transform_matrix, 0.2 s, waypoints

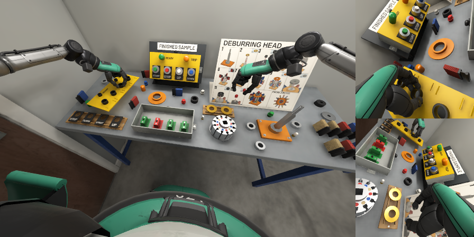R 544 -190 143, 0 1 -100, 36 93 1, 16, tips 15 25 124, 15 68 126, 6 44 74, -10 40 66, -21 39 60. L 580 399 84, 0 2 -100, -70 71 1, 17, tips 16 -32 124, 24 -62 125, 5 -66 125, -10 -40 60, -21 -40 54. Base. Head 9 49. Camera 113 12 488, 58 10 -81, 15 -99 -1
right matrix: -0.932 0.362 0.003 0.544 0.362 0.932 0.012 -0.190 0.001 0.012 -1.000 0.143; gripper: 0.016; thumb: 0.015 0.025 0.124; index: 0.015 0.068 0.126; middle: 0.006 0.044 0.074; ring: -0.010 0.040 0.066; little: -0.021 0.039 0.060
left matrix: -0.710 -0.704 0.001 0.580 -0.704 0.710 0.016 0.399 -0.012 0.010 -1.000 0.084; gripper: 0.017; thumb: 0.016 -0.032 0.124; index: 0.024 -0.062 0.125; middle: 0.005 -0.066 0.125; ring: -0.010 -0.040 0.060; little: -0.021 -0.040 0.054
base: 0.000 0.000 0.000
head: 0.149 0.859

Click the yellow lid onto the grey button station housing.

right matrix: -0.932 0.362 0.004 0.544 0.362 0.932 0.012 -0.189 0.000 0.012 -1.000 0.142; ring: -0.010 0.040 0.065
left matrix: -0.975 -0.224 -0.006 0.512 -0.224 0.975 0.011 0.301 0.003 0.012 -1.000 0.107; gripper: 0.004; thumb: 0.016 -0.047 0.118; index: 0.022 -0.056 0.123; middle: 0.006 -0.056 0.121; ring: -0.010 -0.041 0.057; little: -0.021 -0.041 0.052
head: 0.148 0.857
